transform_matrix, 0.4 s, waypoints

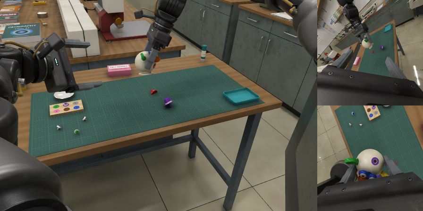R 573 -494 198, 31 29 -91, 57 -82 -6, 74. L 607 -235 285, -26 -92 -30, -52 39 -76, 96. Camera 227 229 552, 31 -77 -56, -92 -39 2
right matrix: 0.762 0.569 0.310 0.573 0.496 -0.820 0.287 -0.494 0.417 -0.065 -0.907 0.198; gripper: 0.074
left matrix: -0.816 -0.515 -0.263 0.607 0.047 0.393 -0.918 -0.235 0.576 -0.762 -0.296 0.285; gripper: 0.096

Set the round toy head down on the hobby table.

right matrix: 0.895 0.189 0.404 0.560 0.240 -0.968 -0.079 -0.610 0.376 0.167 -0.911 0.158; gripper: 0.064
left matrix: -0.816 -0.515 -0.261 0.607 0.047 0.391 -0.919 -0.235 0.576 -0.762 -0.295 0.285
